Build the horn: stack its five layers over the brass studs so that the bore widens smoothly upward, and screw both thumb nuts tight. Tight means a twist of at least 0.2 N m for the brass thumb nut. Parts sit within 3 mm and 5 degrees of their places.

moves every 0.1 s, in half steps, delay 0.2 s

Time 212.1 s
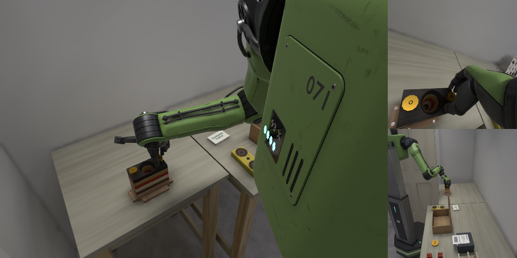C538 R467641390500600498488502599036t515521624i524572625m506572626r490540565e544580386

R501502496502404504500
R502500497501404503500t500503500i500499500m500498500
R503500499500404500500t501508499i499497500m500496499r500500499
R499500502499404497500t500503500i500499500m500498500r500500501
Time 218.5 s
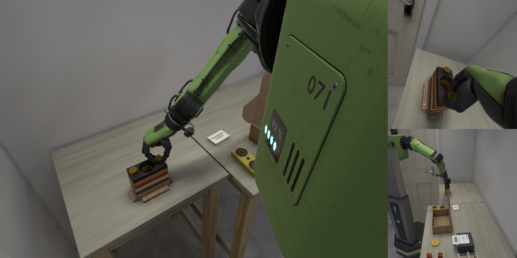C538 R467641390499600500400499509017t515530624i523562625m507563625r490541559e542544409

R499502497502570501500t501512497i500497499m500494497r500501498
R499502497500570500500t501511497m500494498
R498500499498570499500r500501499
R499500502498570496500
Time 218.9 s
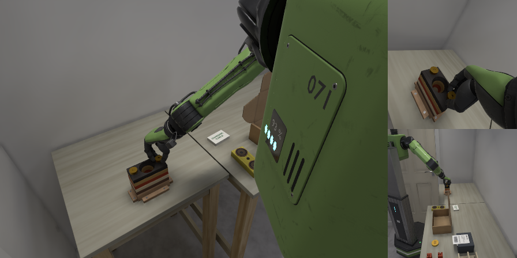C538 R467641390498600500420498559017t515531624i524563625m506564625r490542556e550562399

R499500502498572496500t502510497
R499500502497572498500
R501500503497570498500
R501500503499570497500
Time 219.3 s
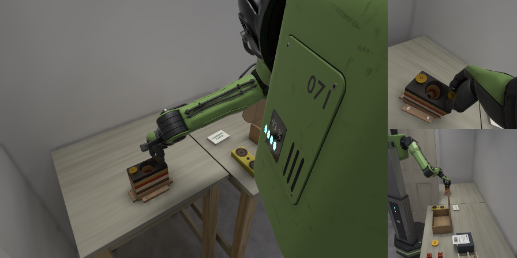C538 R467641390500600499462501593017t515531624i524563625m506565625r490543556e546577387

R501502503501572498500
R502502501501564498500t501505499i499498500m500497499
R502500501503548499500t500501500i500501500m500501500
R501500503503530499500t500499500i500502500m500502500
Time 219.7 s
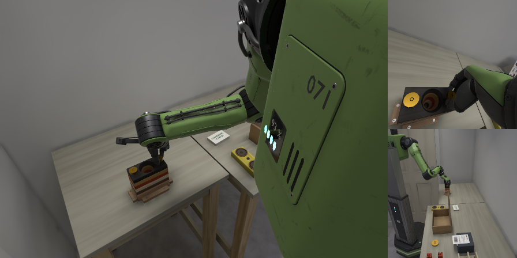C538 R467641390499600498515502599017t515531624i524563625m506564625r490543556e535587379

R502502501501514498500t500498500i500503500m500503500
R502500501501506498500t500497500i500504500m500504500
Rt500493500i500506500m500506500r500499502
R499500502500490500500i500505500r500499505
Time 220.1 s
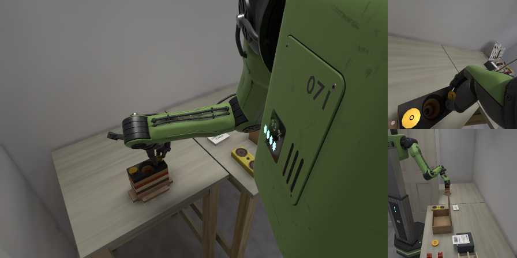C538 R467642390500600500534500594023t515529624i524566625m506567625r490543556e532588377

R500500500497470501500t500495500i500504500r500499505
R500500500497446501500r500499506
R501498498499422502500r500499505
R502498497501408503500r500499504
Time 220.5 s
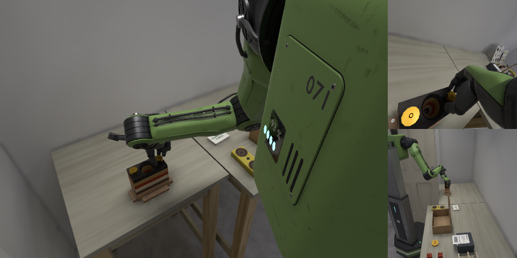C538 R467642390500600499519501598035t515522624i524572625m506572625r490542561e537586380

R502500494502404501500
R500502493503404502500
R500502493502404504500r500500501
R502502497501404503500t500503500m500498500
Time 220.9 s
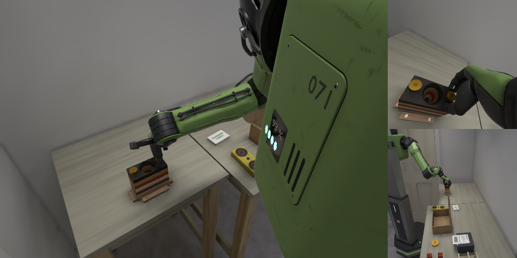C538 R467641390500600500453500588036t515521624i524572625m506573625r490540565e549571392

R502500501500404500500t501508499i499497500m500496499r500500499
R501500503498404499500t500503499i500499500m500498499r500499500
R499498502499404497500t500499500i500499500m501500500r500499500
R499498502502416501500t499499500m500500501r500500501
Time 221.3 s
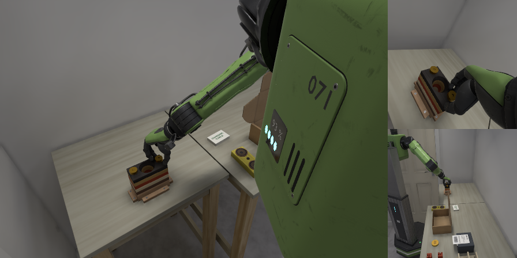C538 R468642390499600501406499534029t516526624i523571625m506570625r490540565e545548408

R499498502501436506500t500506500i500497500m500497500r500501499
R502498501501460506500t500503500i500496500m500495500r500501500
R502498501501482503500t500503501i500496500m500495500
Rt500497500i500496500m500496500
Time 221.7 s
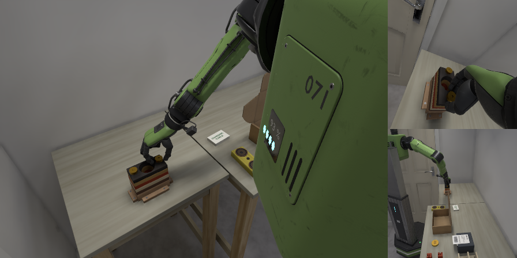C538 R467641390497600501403497478026t515528624i524569625m506568625r490540566e538539412

R500500500t500497500i500496500m499500500
R500500500500500500500t500503499i500499500m500498499
Rt501511498i499498499m500495498r500500498
Rt501518496i499495498m500492497r500500497
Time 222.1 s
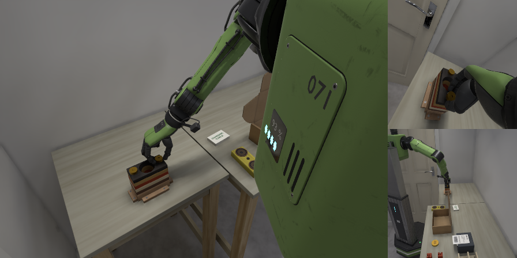C538 R467641390496600501404496474024t515526624i524564625m506566625r490541566e537538412

Rt501517495i499494498m499491497
R498500499500502500500i499494498m499490496r500500497
R498500499499514497500t500510497i500496499m500492497r500500497
R498500499498530496500
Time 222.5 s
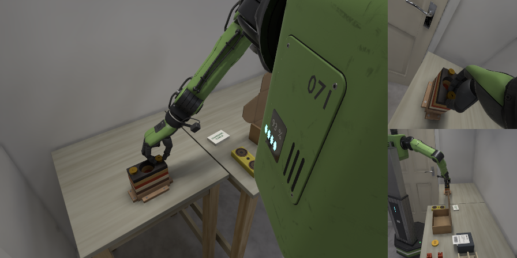C538 R468641390496600501404496474017t515531624i523563624m506565625r490541563e537539412

R497502498498550496500m500493498r500500497
R498500499499564497500t501511497i499497499
R500500500498570499500t502514496r500501497
R499502497499572502500t502516496i499496499m500492497
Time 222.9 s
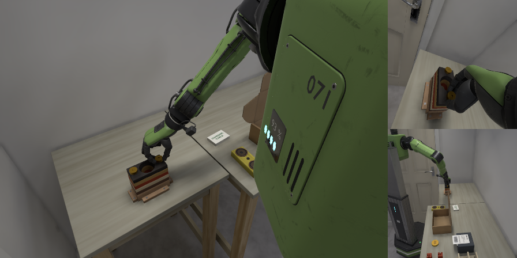C538 R467641390499600500400499502018t514530624i524562624m506564625r490541559e541543410

R499502497501572503500t502516495i499495499m500491497r500501498
R499502497500572500500t502517495i499494499r500501499
R499502497498570499500m500490496
R498502499499570497500t502515495
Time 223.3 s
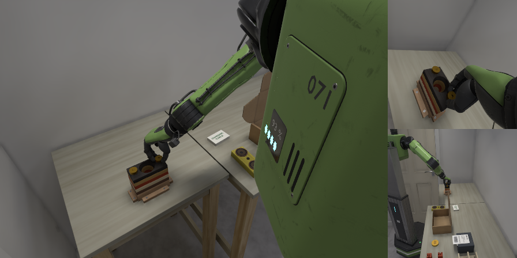C538 R467641390498600500416498554017t515531624i523563625m506564625r490542557e549559401

R497502501498572496500t502514496i499494498m499491497
R497500501497572498500t502513496i499495498
R499500502497570498500t502512497
R499502502497570498500m500491497
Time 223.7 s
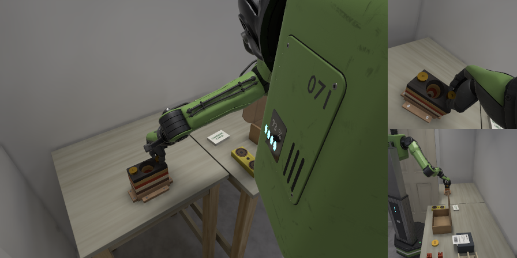C538 R467641390500600499456501590017t515532624i523563625m506565625r490543556e547576389

R499502502498572499500t502513496
R500500500501570498500t501510497i500496499m500493498
R500502500503556499500t500503499i500499500m500498499
R499502502503540499500t500499500i500501500m500501500
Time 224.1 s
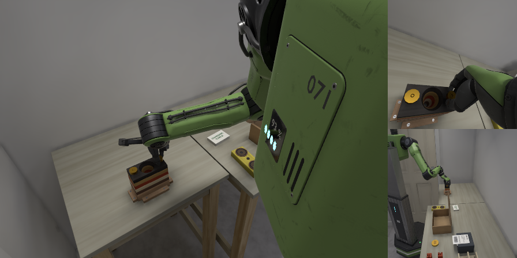C538 R467641390499600498508502600017t515531624i523563624m506564625r490543556e536586379

R502502501501522498500t500498500i499502500m500502500
R502502501501510498500t500497500i499503500m500503500
Rt500496500i500504500m500504500
Rt500493500i500507500m500506500r500499504
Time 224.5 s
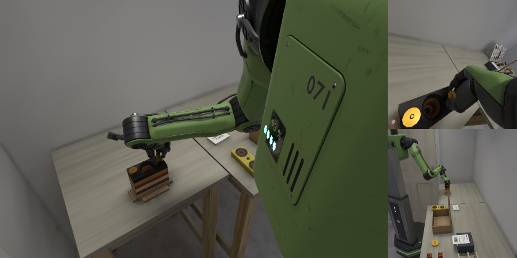C538 R467642390500600499533501594021t515529624i523566625m505566625r490543556e532588377

R500500500499482502500i500505500r500498506
R500498500497458501500m501502500r500498507
R500498500497432501500r500499505
R501500498499414502500r500500503
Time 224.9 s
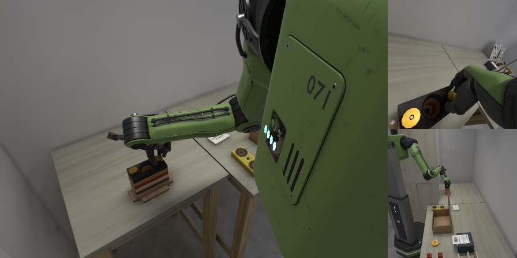C538 R467642390500600499525501597034t515523624i523572625m506572625r490541561e535587379

R501500496502406501500r500500502
R502500494503404502500i501500501
R502502494502404504500
R501502496502404504500t500501500i500498500m500498500
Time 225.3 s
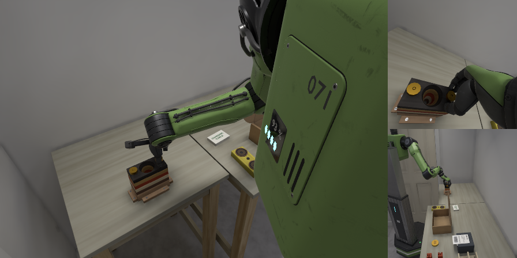C538 R467642390501600499461501592035t515522624i523572625m507572625r490540565e548574390

R501500498501404503500t500504499m500497499
R502500501500404500500t500501500m500499500
R499500502498402499500t500503500i500498500m500499500
R499498502500408500500t500500501
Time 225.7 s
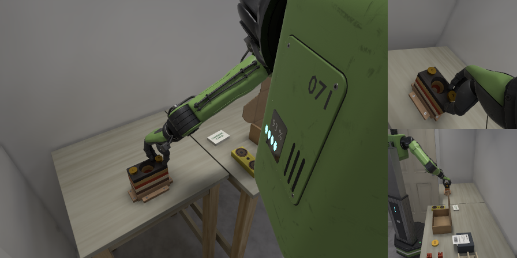C538 R468642389499600501410498543031t515524624i524571625m507570625r490540566e547551406

R501498503501426503500t500503500m500497500
R501498503501448506500t500501500i500498500m500497500
R502498501502472504500t500504500i500496500m500495500
R500498500501490503500i500496500m500495500
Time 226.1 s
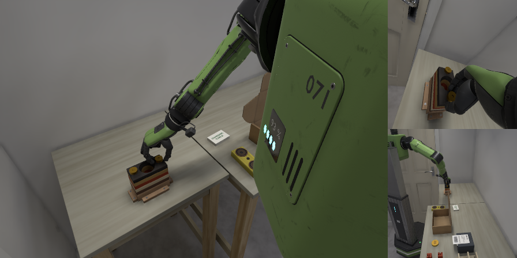C538 R467642390497600500402497482028t515526624i524569625m506568625r490540566e538539411

R500500500t500503500i500496500
R500500500500500500500i500499500m500499500
Rt500506498i500498499m500497498r500500498
Rt500507498r500500497
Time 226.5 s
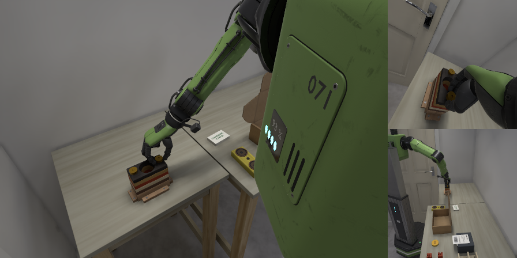C538 R468641390495600501404496473021t515528624i524564625m507565626r490540566e538539412

Rt500508498i500497499m500496498r500500497
Rt500508499m499495499r500500497
R498500499501508498500t501511497i499495499m499494498r500500497
R498500499498522496500t501512497m500493498r500500497
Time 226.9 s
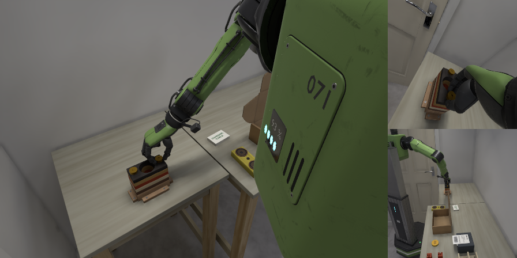C538 R468642390496600501404496474019t515529624i524564625m506564625r490540562e538539412

R498500499496540495500i499495499r500500497
R497500501498556496500r500501497
R498500499499566497500
R500502500500572500500t502514496m499493498r500501498
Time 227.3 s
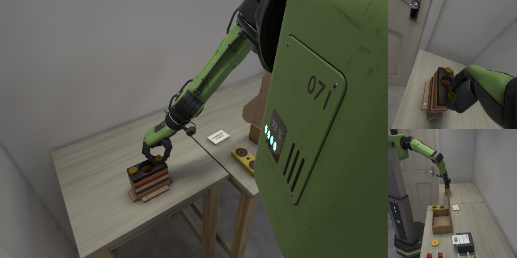C538 R467642390499600500400499502018t515529624i524562625m507563625r490541558e540542410

R498502499501572503500t502512497m499494498r500501499
R499502497502570501500t502511497i499497499
R499502497500570500500t502512497i499496499r499502499
R498502499499572497500t502513497m500493498
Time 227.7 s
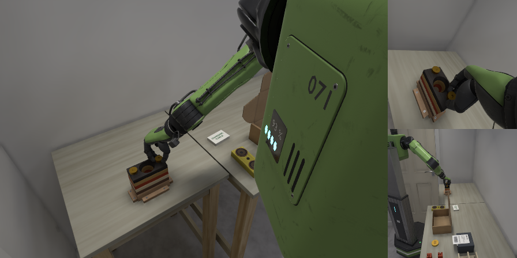C538 R467642390498600501416498553018t515530624i524563625m506564625r490542556e549557402

R499500502498572496500t502513496i499495498m500492497
R499500502497570498500
R501502503497570498500t502511497i499495499
R501500503497570498500t502512497
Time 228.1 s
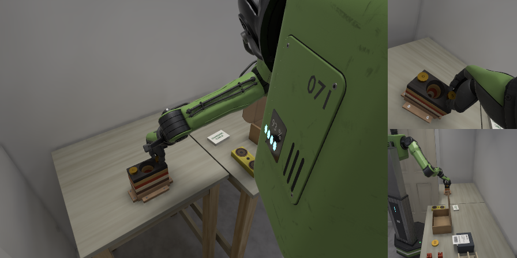C538 R467642390499600499456501590018t515531624i523563624m506564625r489544556e548574390

R501500503499572497500t502514496i499494499m499491497
R502502501499572497500
R502502501501562498500t501507498i500497499m500496499
R502502501503548499500t500499500i500500499m501500500
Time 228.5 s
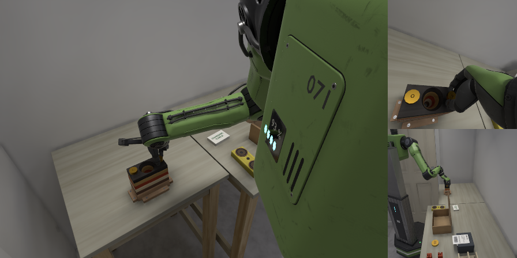C538 R467642390499600498509502600018t515531624i523563625m506564625r489544556e538585380

R502502501503532499500t500498500i500501500m501501500
R502502501501516498500t500498500i500503500m500502500
Rt500497500i500504500m500503500
R502500501500502500500t500493500i500507500m500507500r500499502
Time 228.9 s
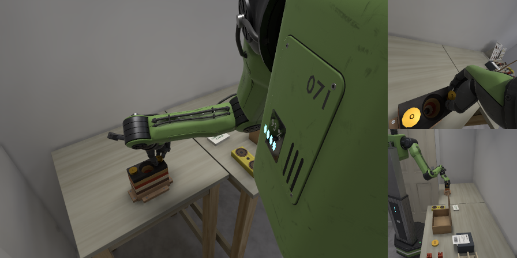C538 R467642390500600499534501594022t515528624i524565625m507566625r489544556e532588377

R502500501500492500500r500499505
R500500500497470501500
R500498500497444501500r500499505
R501498498497422501500r501499505
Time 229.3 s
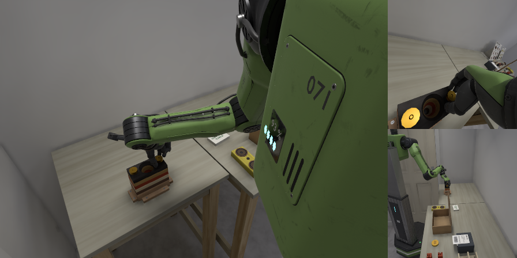C538 R467642390500600499525501597035t515522624i524571625m507573625r489543560e534587378

R501500498501410503500r501499504
R501500496503406502500r500499503
R500500493503404502500r500499502
R502502494502404504500
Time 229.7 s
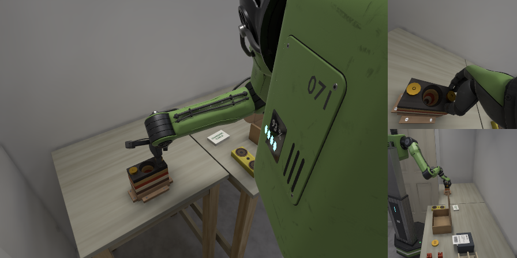C538 R467642390500600499462501592036t515521624i524572625m507573625r490541565e547576389

R502502497502404504500t500502500m499498499
R502500501500404500500t501508499i500497500m499496499r500500499
R499500502498404499500t501503500i500499500m500498500r500499500
R499500502500402500500t501508498i500496499m500496499r500500498
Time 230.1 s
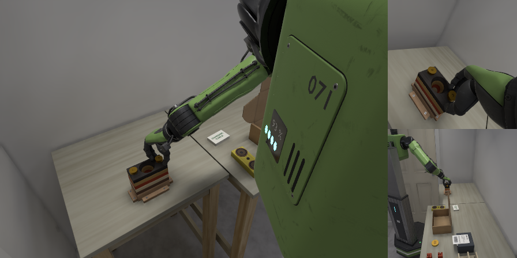C538 R468642389499600501410498543032t515524624i524571625m506571625r490540566e548554404

R499498502502416501500t501511498i499494499m500494499r500500497
R501498503502438504500t499500500i500501500m500500501r500500501
R501498503501460506500t500502500i500500501m500499500r500500501
R499498502501482503500t500508498i500498500m500497499r500501498
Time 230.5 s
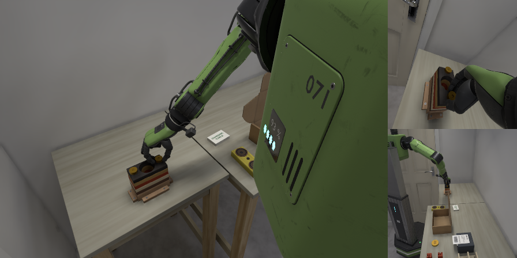C538 R468642390497600501402497482021t516530623i523566624m506567625r490540564e539540411

Rt501515496i499492498m500492497r500500497
R498500499500500500500r500500497
R498500499t500514496i500495499m500492498r500500497
hold
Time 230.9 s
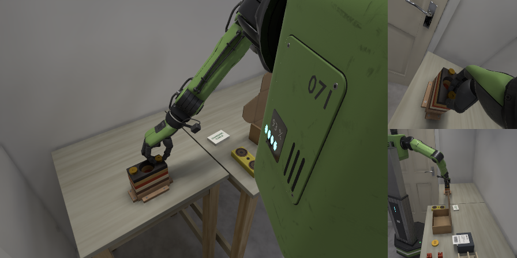C538 R468642390496600501404496474017t516532623i523563624m506566624r490540562e538539412

R498500499500500500500r500501497
Rt501515495i499496499m499492497r500501497
hold
R498500499498508499500r500501498
